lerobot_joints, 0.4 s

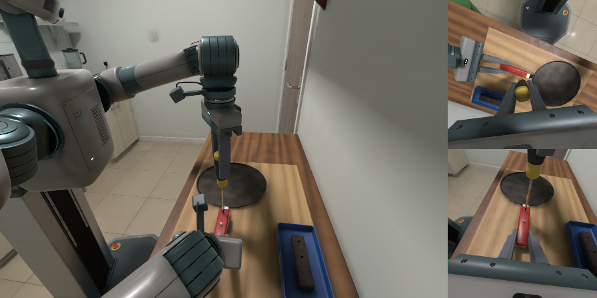R joints 70 81 -83 125 -70 45 -45, 473 -276 50, 19 68 -71, 96 -26 0, 30. L joints 105 -9 -85 83 105 -94 -73, 494 -196 207, 0 0 -100, -25 97 0, 29. Torso joints 605. Base. Camera 455 -623 505, 9 87 -49, 99 -12 -2
{"right_j1.pos": 70.2, "right_j2.pos": 81.3, "right_j3.pos": -83.0, "right_j4.pos": 125.3, "right_j5.pos": -70.1, "right_j6.pos": 44.9, "right_j7.pos": -44.6, "right_grip.pos": 23, "left_j1.pos": 105.4, "left_j2.pos": -8.7, "left_j3.pos": -85.2, "left_j4.pos": 82.6, "left_j5.pos": 104.6, "left_j6.pos": -94.2, "left_j7.pos": -73.0, "left_grip.pos": 22, "t1.pos": 605.1, "forward.pos": 0.0, "left.pos": 0.0, "turn_left.pos": 0.0}

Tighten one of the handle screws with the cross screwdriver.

{"right_j1.pos": 70.1, "right_j2.pos": 81.3, "right_j3.pos": -83.1, "right_j4.pos": 125.0, "right_j5.pos": -69.6, "right_j6.pos": 44.8, "right_j7.pos": -45.0, "right_grip.pos": 15, "left_j1.pos": 102.8, "left_j2.pos": -8.7, "left_j3.pos": -82.6, "left_j4.pos": 82.8, "left_j5.pos": 101.9, "left_j6.pos": -96.8, "left_j7.pos": -118.6, "left_grip.pos": 0, "t1.pos": 605.6, "forward.pos": -0.1, "left.pos": -0.2, "turn_left.pos": 0.0}
